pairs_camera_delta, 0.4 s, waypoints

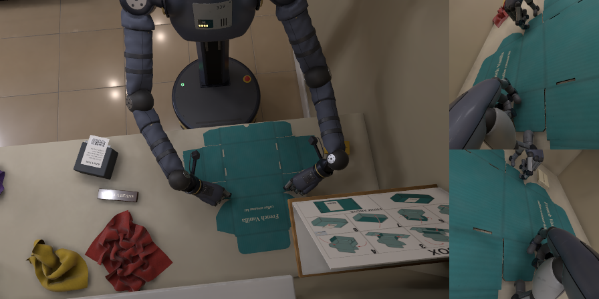R -34 166 1278, 6 26 96, 95 28 -13, 29, tips 16 16 107, 16 76 107, 6 44 75, -10 40 67, -21 39 60. L 273 129 1288, -5 28 96, 85 -50 19, 30, tips 16 -15 107, 16 -77 107, 6 -44 75, -10 -40 66, -21 -40 59. Base. Camera 1279, 0 -24 -97

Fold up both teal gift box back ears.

R: position x=+5 y=+0 z=-3 rotation rx=-1.8 ry=+5.7 rz=-1.2 grip=-3 thumb thumb_x=+1 thumb_y=+3 thumb_z=-1 index index_x=+0 index_y=+0 index_z=+0 middle middle_x=+0 middle_y=+0 middle_z=+0 ring ring_x=+0 ring_y=+0 ring_z=+0 little little_x=+0 little_y=+0 little_z=+0 | L: position x=-5 y=+1 z=-3 rotation rx=-2.8 ry=-5.3 rz=+1.3 grip=-5 thumb thumb_x=+2 thumb_y=-5 thumb_z=-2 index index_x=-1 index_y=+0 index_z=+0 middle middle_x=+0 middle_y=+0 middle_z=+0 ring ring_x=+0 ring_y=+0 ring_z=+0 little little_x=+0 little_y=+0 little_z=+0 | base forward=+0 left=+0 turn_left=+0.0
